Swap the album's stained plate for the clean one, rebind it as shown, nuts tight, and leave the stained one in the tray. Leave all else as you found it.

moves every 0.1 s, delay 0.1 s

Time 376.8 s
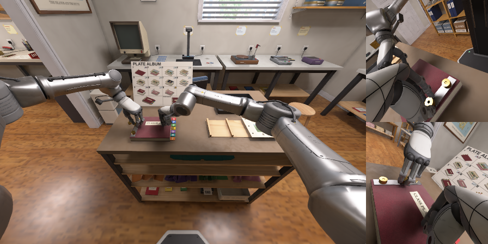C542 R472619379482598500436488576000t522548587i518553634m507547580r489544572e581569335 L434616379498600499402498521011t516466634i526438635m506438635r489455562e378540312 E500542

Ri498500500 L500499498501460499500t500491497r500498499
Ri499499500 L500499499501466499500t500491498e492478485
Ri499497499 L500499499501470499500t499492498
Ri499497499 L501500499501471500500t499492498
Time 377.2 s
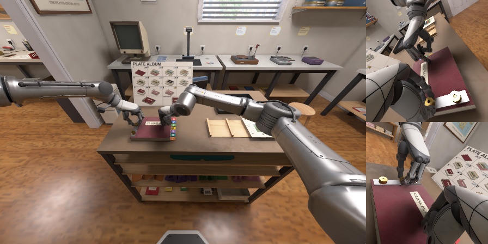C542 R472619379482598500436488576000t522548587i518552634m507547580r489544572e581569335 L434616379499600499407499463011t516465633i526437635m506438635r489453560e371530303 E500542

Ri499498499 L500500499501473500500t499492498
Ri499498499 L501499498501475500500t499492498
Ri499497499 L501499497501477500500t499492498
L501500497501478500500t499491498
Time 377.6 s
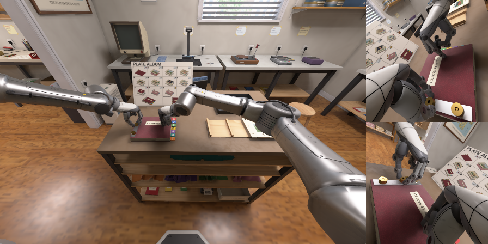C542 R472619379482598500436488576000t522548587i519552634m507547580r489544572e581569335 L433616379499600499428499430012t516465634i526437635m506438635r489453560e373520301 E500542

Ri500495498 L501501498500471500500t499491498
Ri501493497 L501500498500461500500t499492498
L501499499501452500500t499492498
L501499499502446500500t499492498i498507498e511516519
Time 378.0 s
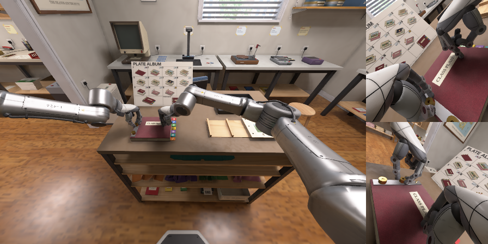C542 R472619379482598501436488576000t522548587i519550634m507547580r489544572e581569334 L434617379499600498464498407011t516465634i526437635m506438635r489453560e368529298 E500542

Ri501493497 L502500499501443501500t499492497
Ri501492497 L502500499500441501500t499492497e533505537
Ri501492496 L502500499500441501500t499491497
Ri501491496 L501499499500441502500t499491498e544503539
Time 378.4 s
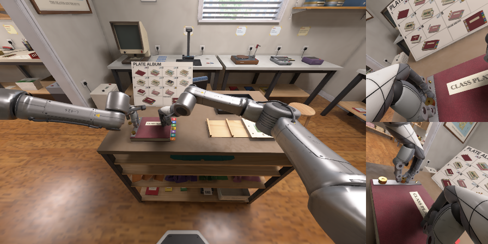C542 R472619379482598501436488576000t522548587i519550634m507547580r489544572e581569335 L434617379502600499541499409012t516465634i526437636m506438635r489453560e375533308 E500542

Ri502491496 L501498499499440502500t498491498
Ri502491496 L502498499499441502500t498491497
L502498498499457502500t499490497i499505498
L502499498499480502500t498490497
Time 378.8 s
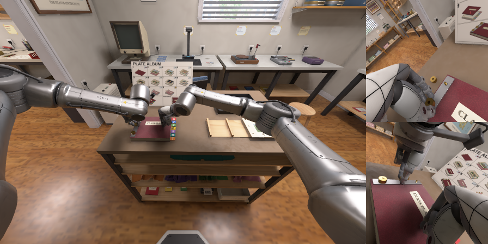C542 R472619379482598500437488576000t522547587i520545632m507547580r489544572e581569334 L433616379502600501596498471012t516466634i526438635m506438635r489453560e390535321 E500542

Lt498491497m501503498e510499506
Ri501496498 Lt498491497
Lt498491498
Ri500497498 Lt498491498
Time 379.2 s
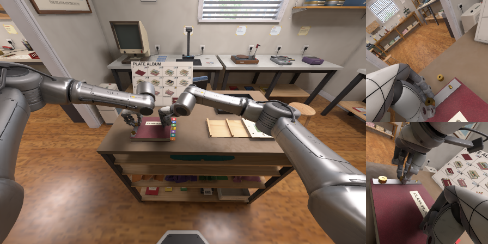C542 R472619379482598500436488576000t522547587i520543631m507547580r489544572e581570334 L434616378500600500599500488012t516465633i526437635m507438635r489453560e394536323 E500542

Ri499500500 Lt498491498
Lt498488496i498508497m499506498
Lt499483494i498510496m499508497
Lt499483494
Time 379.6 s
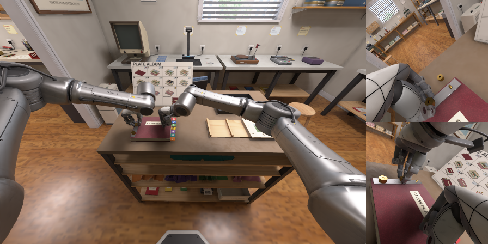C542 R472620379482598500436488576000t522547587i520541630m507547580r489544572e581570334 L434616378500600500599500488012t516465634i526437635m507437635r489453560e394536323 E500542

L501498499t499483494
L500496499t498484494i497510496
Ri499501500 L500495500t498484494
Ri499502501 L500495500t498484494
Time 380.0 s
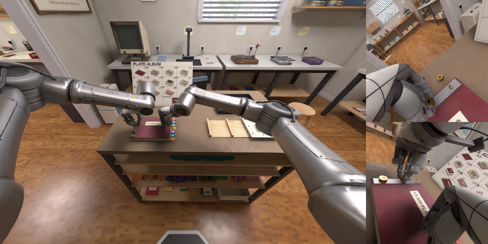C542 R472620379482598500436489576000t522547587i520541630m507547580r489544572e581570334 L434616378500600500599500488011t516464633i526437635m506438635r489453560e394535323 E500542

Ri499503501 L501496499t498484495
Ri498504502 L501498499t498483495
Lt498483495
Ri498505502 Lt498483495
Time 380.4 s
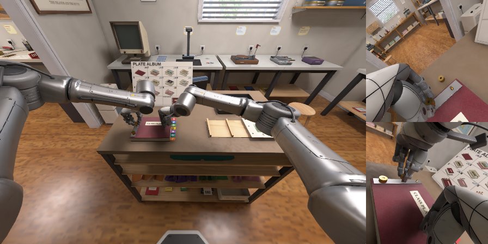C542 R472620379482598500436489576000t522547587i520542630m507547580r489544572e581570334 L434614378500600500599500488011t516465633i525437635m506438635r489453560e394535323 E500542

L500499499t498485495i499508497m500506497
Ri498505502 L497496499t497487496i499507498m500505498
Ri497507503 L493495499500507500500t497488496
L488496500500527500500t497489497m500504498
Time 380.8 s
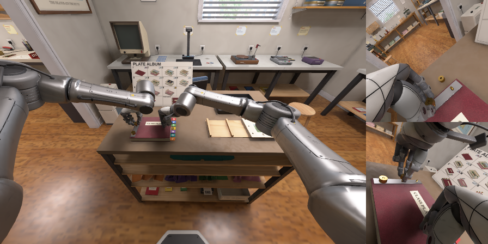C542 R472620379482598500436489576000t522547587i520542630m507547580r489544572e581570334 L433614378500600500599500488011t516465634i526437635m506438635r489453560e393535323 E500542

L482498500500545500500t497490497e461495471
Ri497507503 L478499499500554500500t496490497e453494461
Ri497508503 L478500498500557500500t496490497i499506498e449497453
L479503498501557499500t496490497m500503499e454500451
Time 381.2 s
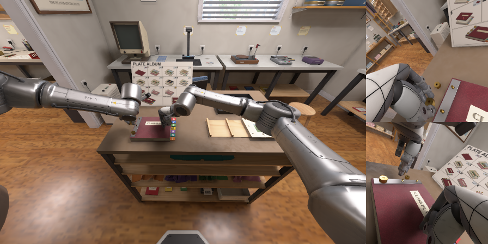C542 R472619379482598500436489576000t522547587i520543631m507547580r489544572e581569335 L427613379500600499579500439011t516465634i526438635m506438635r489453560e380532312 E500542

L481507499501557499500t496491497e460501452
L484512499501557499500t496491497i498506498e469503459
L487514499501555498500t496491497e480502471
L491514499500549498500t496491497e492495486
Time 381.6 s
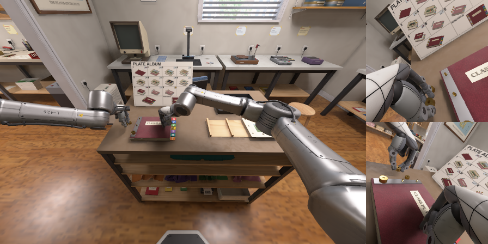C542 R472619379482598500436489576000t522548587i520543630m507547580r489544572e581569335 L419616379498600499510499401012t516466634i526438635m506438635r489453560e364532294 E500542

L495513499500543498500t496491497e504487501
L498511501501533498500t496491497e511484510
L499509502502517499500t496491497e508492509
L499508501t496491497
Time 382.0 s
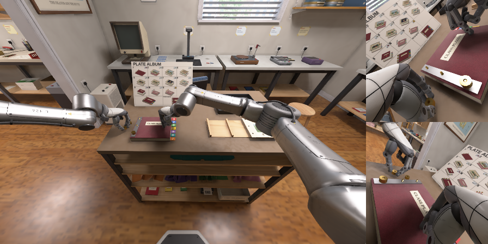C542 R472619379482598500436489576000t522548587i520543630m507547580r489544572e581570335 L416623378500600499450499413012t516466633i525437635m506438635r489453560e364527292 E500542

L500508499t495491498
Ri497507503 L501505499t497495499i499503499m500502499
Lt500499500i500501500m500501500
Lt500500499i500499500m500499500
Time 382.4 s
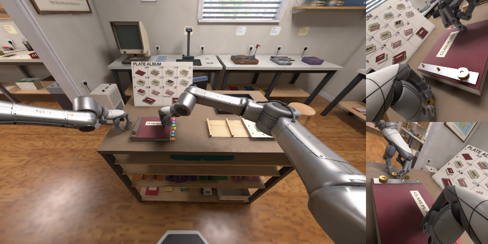C542 R472619379482598500436489576000t522548587i520543630m507547580r489544572e581570335 L416626379500600500447500415012t516466634i525437635m506438635r489453560e364529293 E500542

Lt500501500
Li500499500m500498500
Lt500501500i500499500
Lt499504500i500495500m500495500
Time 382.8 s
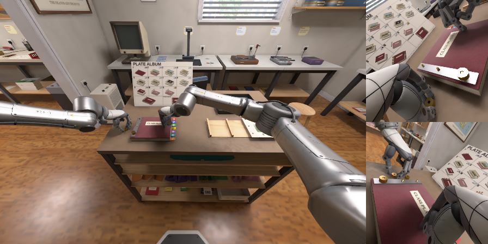C542 R472619379482598500436489576000t522548587i520543630m507547580r489544572e581570335 L416626378500600500447500415015t516468634i526436636m506437635r489453560e364529293 E500542

Ri497506503 Li500495500
Li500495500m500495500r500501502
Lt500501500i500496500m500496500r500503506
Ri497507503 Lt500499500r500503507
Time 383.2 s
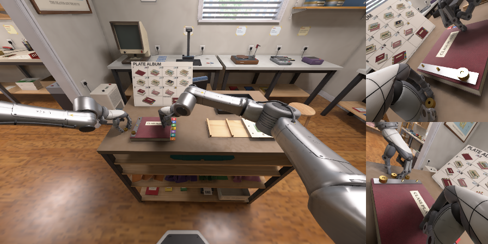C542 R472619379482598500436489576000t522547587i520542630m507547580r489544572e581570335 L416626379500600500447500415024t515471634i526431636m506432635r489453560e364529293 E500542

Lr500502507
Ri497508503 Lr500501505
Lr500500504
Ri497509503
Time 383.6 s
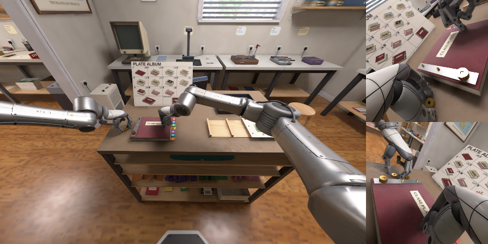C542 R472619379482598500436489576000t522547587i520542631m507547580r489544572e581570335 L416626379500600500447500415026t515471634i526428636m506429635r489457569e364529293 E500542

Ri497510504
hold
L502499499
hold
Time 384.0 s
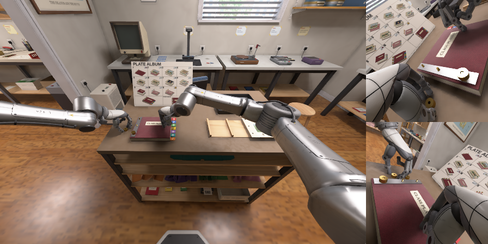C542 R472619379482598500436489576000t522548587i520543631m507547580r489544572e581570335 L416626379500600500447500415026t515471634i526428636m506429635r489456571e364529293 E500542

hold
hold
L501495499t499503500i500496500m500496500
L501492499500502500500t499504500m500495500
Ri496510504 L501491499499508500500
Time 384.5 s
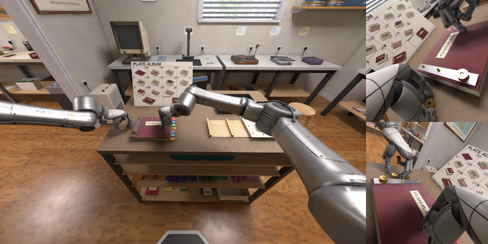C542 R472619379482598500436489576000t522548587i520543631m507547580r489544572e581570335 L416625378500600500447500415029t515472634i526426636m506427635r489456571e364528293 E500542

Ri496511504 L500492500499514500500e516478513
L501492501500518501500e509492509
L503494499500519501500
L503494498500520500500
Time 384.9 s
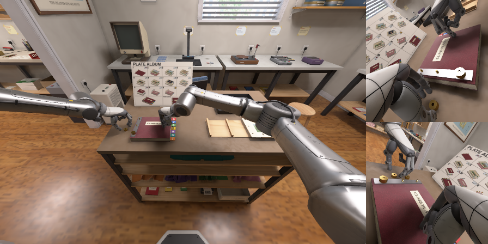C542 R472619379482598500436489576000t522548587i520543631m507547580r489544572e581570335 L416622379500600500431500428034t514474634i526424636m506424635r489456571e367522295 E500542

L503490497499526500500
L505485496499534500500
L509482494499542500500
Ri497510504 L512483491499547500500
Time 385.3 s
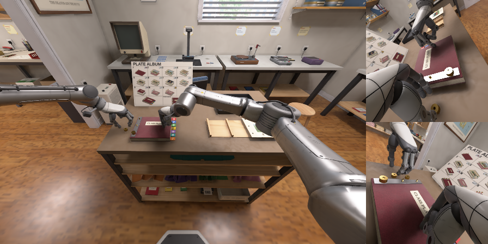C542 R472619379482598500436489576000t522548587i520543630m507547580r489544572e581570335 L417617378499600500408500462034t514474634i526424636m506424635r489456571e365530295 E500542

L514487489499552500500e521517531
Ri497509504 L515493488499557500500e530514538
L516497488499560500500e536514541
L517499487498561501500e539513539
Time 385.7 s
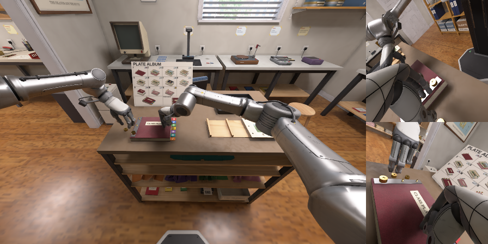C542 R472619379482598500436489576000t522548587i520543631m507547580r489544572e581569335 L423613373500600502407500536034t514474634i526424636m506424635r489456571e371537305 E500542

L517500487499561501500e539509535
Ri497510504 L516500487499561502500e539503531
Ri497511504 L514500488499560502500e535501525
Ri496511504 L514499489500561502500e532496521
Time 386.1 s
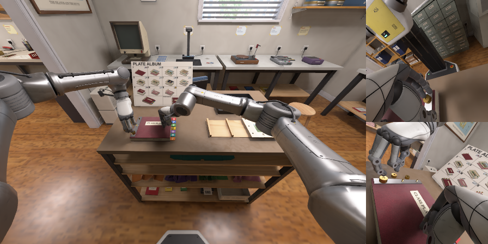C542 R472619378482598500436489576000t522547587i520543631m507547580r489544572e581569334 L429613368501600501468500595034t514474634i526424636m506424635r489456571e385540318 E500542

Ri496511504 L511499490500561502500e528489516
Ri496511504 L510497492500560502500e524485512
L506497495500543502500e516490508
L502498498500520502500e509494504
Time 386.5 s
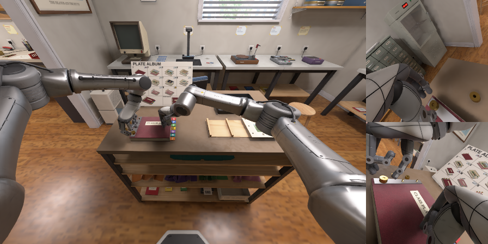C542 R472619378482598500436489576000t522548587i520544631m507547580r489544572e581569335 L434612364501600499549500587034t514474634i526424636m506424635r489456571e394535324 E500542

L500500500
Ri497510504
Ri497510504
Ri497509504
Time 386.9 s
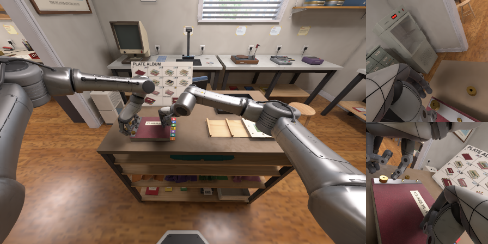C542 R472619378482598500436489576000t522548587i520544631m507547580r489544572e581569335 L434612364500600499557501582034t514474634i526424636m506424635r489456571e396533325 E500542

hold
L499500500
hold
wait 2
Ri497510504 L500504500
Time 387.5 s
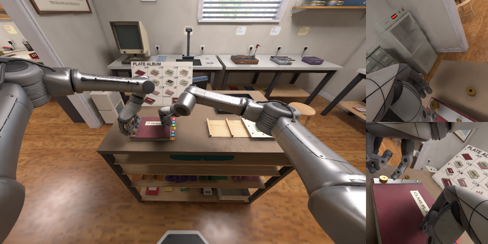C542 R472619378482598500436489576000t522548587i520543631m507547580r489544572e581569335 L434612364500600499557501582034t514474634i526424636m506424635r489456571e396533325 E500542

L499509500
L499511500
Ri497511504 L500509500t500499500i500502500m500501500
L500505500t501496500i500506500m500504500
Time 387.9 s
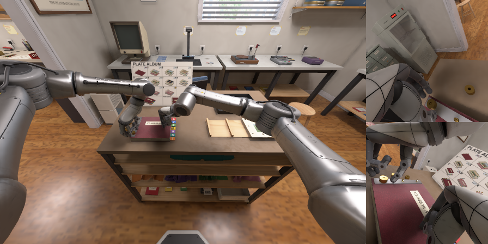C542 R472619378482598500436489576000t522547587i520543631m507547580r489544572e581569335 L433616364500600499557501582034t514474634i526424636m506424635r489456571e396535325 E500542

Ri496512504
Lt501496500i500506499m500504500
Ri496512505 Lt500497500i500506499m500504500
Lt500497500i500505500m500504500
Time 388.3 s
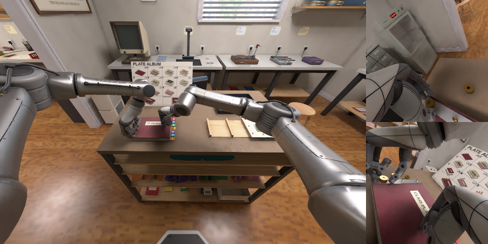C542 R472619378482598500436489576000t522548587i520544631m507547580r489544572e581569335 L433617364500600500557501582024t515470634i526431635m506428635r489456571e396536325 E500542

Lt500497500m500504500
Lt500497500i500504500m500504500
Lt500497500i500505500m500504500
Ri496512504 Lt501497500i500505500m500504500
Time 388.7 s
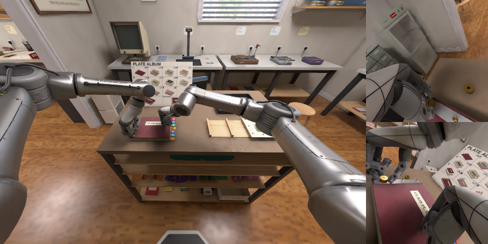C542 R472619378482598500436489576000t522547587i520544631m507547580r489544572e581569335 L433617364500600500557500582016t516467634i526436635m506433635r489456571e396536325 E500542

Ri496513504 Lt500501500i500499500m501505500
Lt500497499i499503499m500501499
Ri496513505 Lt501488497i498506498m500504498r500500498
Lt502484495i498509497m499506496r500500497
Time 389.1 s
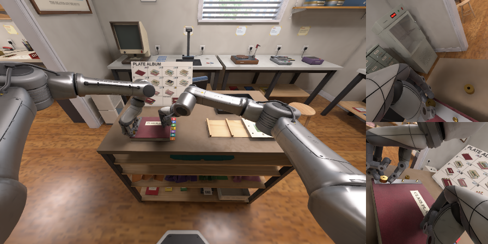C542 R472619379482598500436489576000t522548587i520544631m507547580r489544572e581569335 L433617364500600500557501582015t516467634i526437636m507435635r489456571e396536325 E500542

Ri496512505 Lt501485496m500506497r500500497
Ri497512504 Lt501486496m500507497r500500497
Lt501487496r500500497
Ri496513504 Lt501486496r500500497
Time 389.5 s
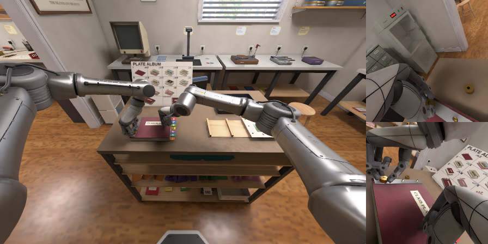C542 R472619378482598500436489576000t522547587i520544631m507547580r489544572e581569335 L433617364500600500557500582012t516465634i525438635m507436635r489456567e396536325 E500542

Lt501486496r500500497
Ri496512505 L501500500500496500500t501486496r500499497
L500500500500477500500t501486496r500499497
Ri497511504 L500500500501455500500t501487496r500499497
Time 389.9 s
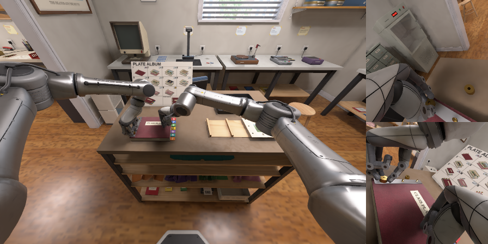C542 R472619379482598500436489576000t522548587i520544631m507547580r489544572e581569335 L433617365500600500552500585012t516465634i526438635m507436635r489456563e396536325 E500542

Ri497511504 L500500500500444500500t501485495i498509497m499508497r500499498e488503493
L500500499500441499500t501483494i498510496m499509496
L501499499500441499500t501481493i498510496m499510495r500498499e476497484
L501500499500440499500t501482494i498511496
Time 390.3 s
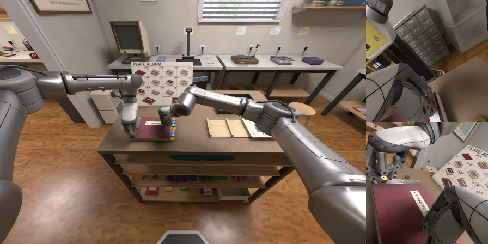C542 R472619378482598500436489576000t522548587i520544631m507547580r489544572e581569335 L433617364499600500476500597010t516464633i526439635m506436635r489454561e391537322 E500542

Ri497511504 L501499500500440500500t501482494m500509496e468492474
L500499500500441499500t501482494
L500499500500441499500t501482494e468484466
L500499500501443499500t501482494
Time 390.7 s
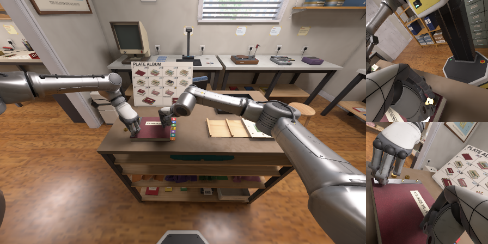C542 R472620379482598500436489576000t522548587i520544631m507547580r489544572e581570335 L433617364499600499412499547010t516463633i527439635m506436634r489453560e378534311 E500542

Ri497510504 L500499500501450499500t501482494
Ri497509504 L501499500501457499500t501483494e487479476
L501500500501463499500t500483494
Ri497508504 L501500501501468500500t500483494
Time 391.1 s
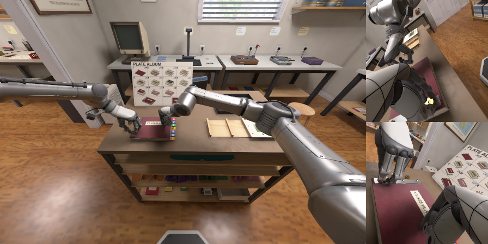C542 R472619379482598500436489576000t522548587i520544631m507547580r489544572e581570335 L434616365499600499402499480009t516463633i527439635m506436635r489453560e369525299 E500542

L500500501501473500500t500483494
L500500502501476500500t500483494
L499500501501480500500t500483494e521467505
Rt500501500i497513504 L500499500500485500500t500483494
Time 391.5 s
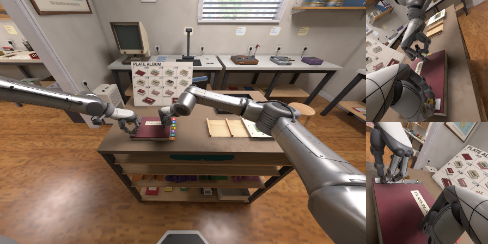C541 R472619379482598500436489576000t522547587i520544632m507547580r489544572e581570335 L433616365500600500417500444009t516463633i527439635m506436635r489453560e372513297 E500542

L503501497499488499500t500485495i497510496m500508497e487513493
Ri496514504 L502501497500489500500t500483494i497511496m500509496
Ri496514504 L501501497500489500500t500482494i497509496
Ri496515504 L501501498500489500500t500483494m500510495
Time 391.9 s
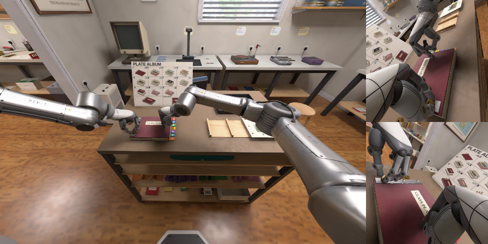C542 R473619379482598500436489576000t522547587i520546632m507547580r489544572e581570335 L434616365499600500428499431008t516463633i526441635m506435635r489453560e370514294 E500542

Ri496515504 L501501499500489499500t500488496i498507497m500510496
Ri496515504 L500503499500482500500t500491497i499505499m500509496r500501501
Ri496516504 L499503499500470500500t500489496m499510496
L499503498500457500500t500488496
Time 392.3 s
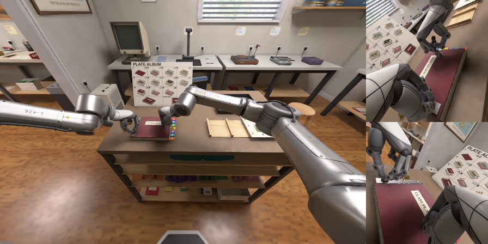C542 R472619379482598500436488576000t522547587i519547633m507547580r489544572e581570335 L434616365499600499444499417002t517458632i525444634m507435635r489453561e364522291 E500542

Ri496517504 L499503499500448500500t501487495i498505497m499511495e503521515
Ri496514504 L499504499500443500500t500488495i498506497r500500499
Ri496515504 L499504499500442500500t500488495e527508539
Ri496516504 L498504499499441501500t500488495e535506545
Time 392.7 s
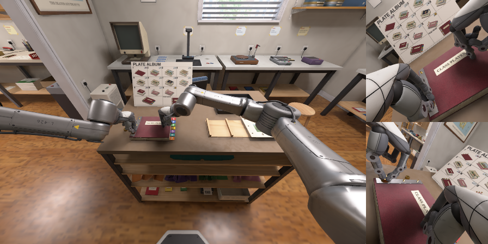C542 R472619379482598500436488576000t522547587i519548633m507547580r489544572e581570335 L434616365501600500514500401001t518456632i525443634m506434636r489454561e364531295 E500542

Ri495518504 L498504498499440501500t500488495e541504546
Ri495519504 L498504497498440501500t500488495e544503543
L498504497498440501500t500488495e544499538
L498504496498454501500t500491496i499504498m500510496r500500501e534499527
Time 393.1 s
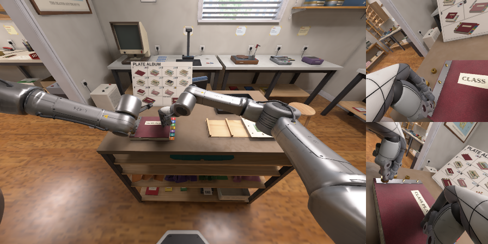C542 R472619378482598500436488576000t522547587i519549634m507547580r489544572e581569335 L434615366501600502584500445001t518456632i525444634m507434635r489454560e379531312 E500542

L499504495498477502500t499501500i500495500m500502498r500501505e518502514
Ri495519504 L499503495497507501500t497513502i502485501m500493499r500501506e500501500
L498503495497534501500t497518503i502482502m500490500r500503508
Ri495519504 L498502497499551500500t496521503i501482502m500490501r500502507
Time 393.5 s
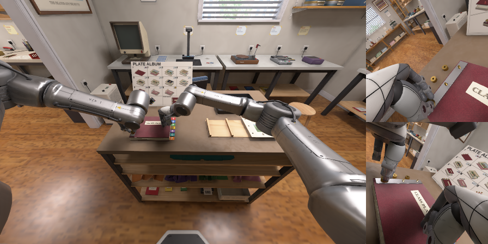C542 R472619378482598500436488576000t522547587i519550634m507547580r489544572e581569335 L434616365500600501592500461012t517461632i526436634m507431634r489455565e386530318 E500542

Ri495520504 L498501498500557500500t498511501i499490501m500495501e462500465
L499500499500558500500t500503500i499497500
Ri495520504 L499499499500558500500t500499500i499501500
L499499499500558499500t500498500i500502500
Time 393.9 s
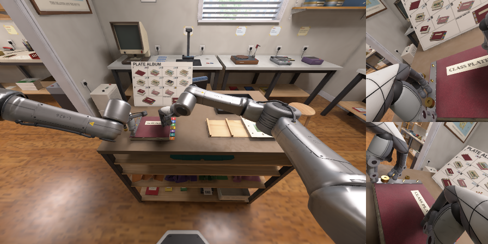C542 R472619379482598500436488576000t522548587i519551634m507547580r489544572e581569335 L434616365499600500536500407037t514476634i526422636m507424635r489457571e372530305 E500542

L498500499500558499500e476494464
L498499500500555499500
L499499500500550499500
L500498500500544499500e514466503
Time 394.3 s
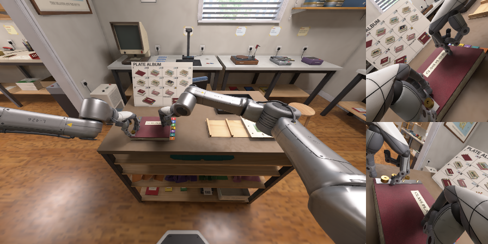C541 R472619379482598500436488576000t522548587i518553635m507547580r489544572e581570335 L434616365499600499458499409034t514474634i526424636m507424635r489457571e363527291 E500542

L500497502500531499500
Ri496516503 L500497502500518499500
Ri496515503 L499499501500512499500e522474513
Ri496514503 L499500501500511500500e524475514
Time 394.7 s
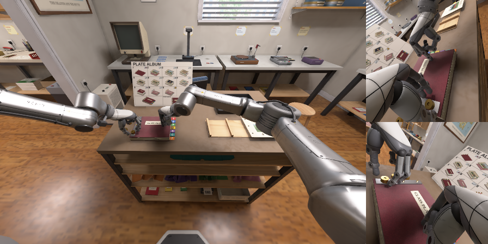C542 R472619379482598500436488576000t522548587i518555635m507547580r489544572e581569335 L434616364500600499426500433034t514474634i526424636m507424635r489457571e369514293 E500542

L499500502500510501500
Ri497511502 L502500500500510501500e499507504
Ri497508502 L502500498499511501500
Ri497511502 L500500499500516501500
